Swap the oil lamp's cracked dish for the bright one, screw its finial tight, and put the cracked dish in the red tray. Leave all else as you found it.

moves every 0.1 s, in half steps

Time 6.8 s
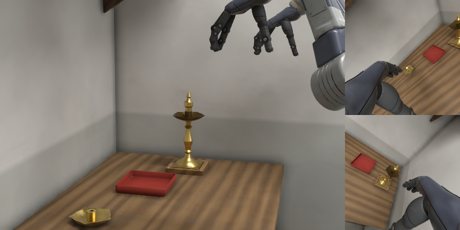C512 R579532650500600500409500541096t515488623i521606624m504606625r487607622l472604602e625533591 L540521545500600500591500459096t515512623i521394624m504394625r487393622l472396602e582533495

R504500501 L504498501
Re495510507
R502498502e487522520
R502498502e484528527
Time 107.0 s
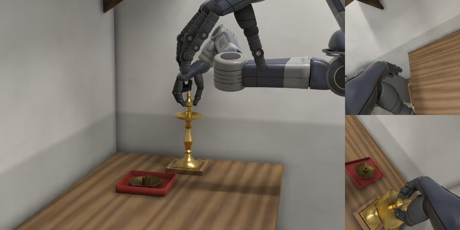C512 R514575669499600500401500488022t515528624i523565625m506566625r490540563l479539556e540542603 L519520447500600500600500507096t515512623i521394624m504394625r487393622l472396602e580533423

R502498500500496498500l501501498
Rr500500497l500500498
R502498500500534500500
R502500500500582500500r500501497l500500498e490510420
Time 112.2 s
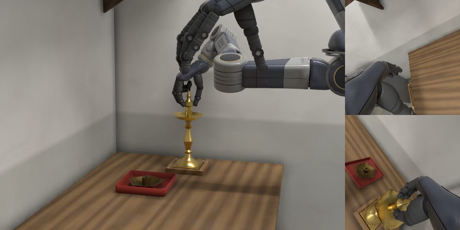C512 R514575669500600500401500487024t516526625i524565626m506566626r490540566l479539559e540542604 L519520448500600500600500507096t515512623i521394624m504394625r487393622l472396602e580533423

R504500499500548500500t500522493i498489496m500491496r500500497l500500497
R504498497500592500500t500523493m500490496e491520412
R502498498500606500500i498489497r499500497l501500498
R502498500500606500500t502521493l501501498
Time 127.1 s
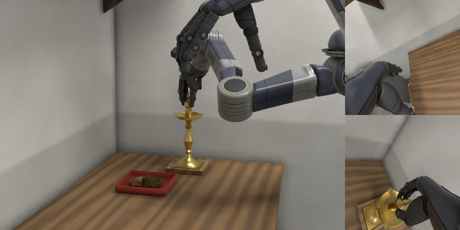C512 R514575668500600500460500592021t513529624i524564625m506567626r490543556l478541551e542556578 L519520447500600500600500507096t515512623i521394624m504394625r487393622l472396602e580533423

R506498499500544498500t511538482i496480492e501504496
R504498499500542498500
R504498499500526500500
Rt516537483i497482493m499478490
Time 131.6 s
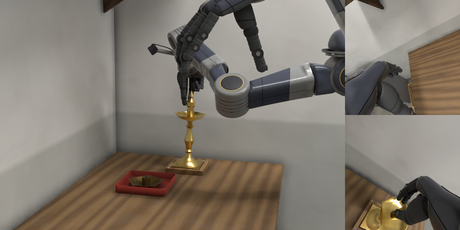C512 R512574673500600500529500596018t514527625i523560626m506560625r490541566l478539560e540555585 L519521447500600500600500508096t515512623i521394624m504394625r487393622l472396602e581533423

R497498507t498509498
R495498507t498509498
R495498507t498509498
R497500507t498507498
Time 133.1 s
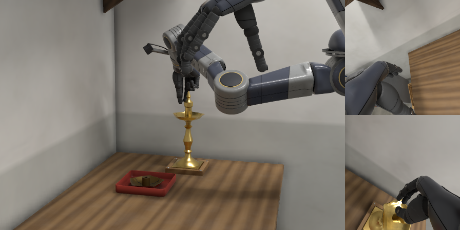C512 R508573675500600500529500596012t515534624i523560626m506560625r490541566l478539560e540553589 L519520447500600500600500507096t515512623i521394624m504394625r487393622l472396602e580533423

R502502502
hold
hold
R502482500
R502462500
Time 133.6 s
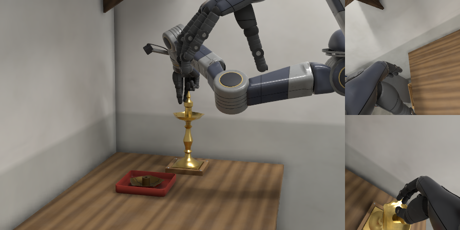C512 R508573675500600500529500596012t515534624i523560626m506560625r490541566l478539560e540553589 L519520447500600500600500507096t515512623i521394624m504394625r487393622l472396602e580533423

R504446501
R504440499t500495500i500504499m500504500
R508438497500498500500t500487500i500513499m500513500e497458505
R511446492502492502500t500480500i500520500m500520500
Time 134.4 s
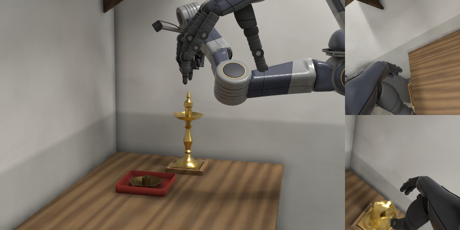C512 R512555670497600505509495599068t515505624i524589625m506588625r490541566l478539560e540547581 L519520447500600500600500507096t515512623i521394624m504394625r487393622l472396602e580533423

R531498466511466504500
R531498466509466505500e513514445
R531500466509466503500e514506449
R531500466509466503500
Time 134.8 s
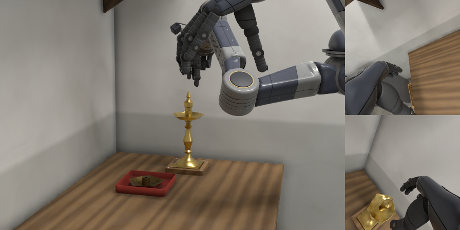C512 R518555662492599511483487598070t515504624i524589625m506589625r490541566l478539560e543551569 L520521447500600500600500507096t515512623i521394624m504394625r487393622l472396602e580533423

R531500468509468503500
R531498468509468503500
R531498468509466503500
R531500468509466503500
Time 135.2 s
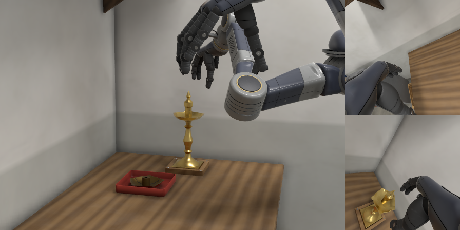C512 R525555655486598516459480589070t515504624i524589625m506589625r490541566l478539560e545552561 L519520447500600500600500507096t515512623i521394624m504394625r487393622l472396602e580533423

R529500469509466503500
R529500469509466503500
R531498468509466503500
R531498468509466503500
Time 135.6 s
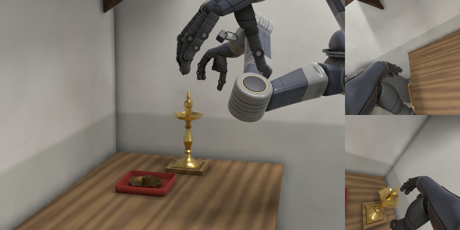C512 R530555648480596518441474576070t515504624i524589625m506589625r490541566l478539560e547551557 L519520447500600500600500507096t515512623i521394624m504394625r487393622l472396602e580533423

R531500468509466503500e503480491
R529500471507466503500
R526500475507472503500
R519500482505478503500
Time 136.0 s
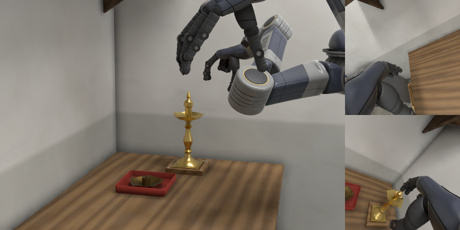C512 R536554641473594519424467557070t515504624i524589625m506589625r490541566l478539560e547547556 L520521447500600500600500507096t515512623i521394624m504394625r487393622l472396602e580533423

R510500490502488502500
R506500499
hold
hold
hold
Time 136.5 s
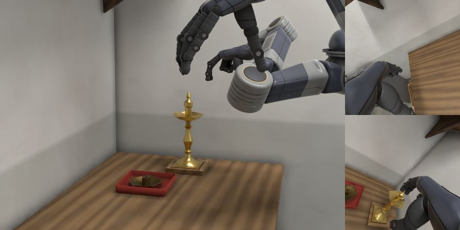C512 R537554639471594519421466550070t515504624i524589625m506589625r490541566l478539560e547546557 L519521447500600500600500507096t515512623i521394624m504394625r487393622l472396602e580533423

hold
hold
R503500504
hold
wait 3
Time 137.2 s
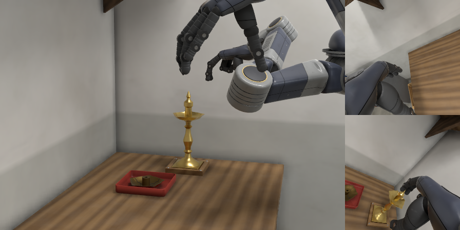C512 R537554639471594519421466550070t515504624i524589625m506589625r490541566l478539560e547546557 L519521447500600500600500507096t515512623i521394624m504394625r487393622l472396602e580533423

hold
hold
hold
hold
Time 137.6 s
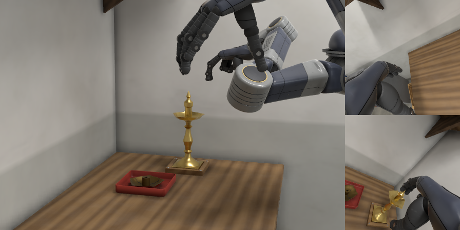C512 R537554639471594519421466550070t515504624i524589625m506589625r490541566l478539560e547546557 L519521447500600500600500507096t515512623i521394624m504394625r487393622l472396602e580533423

done
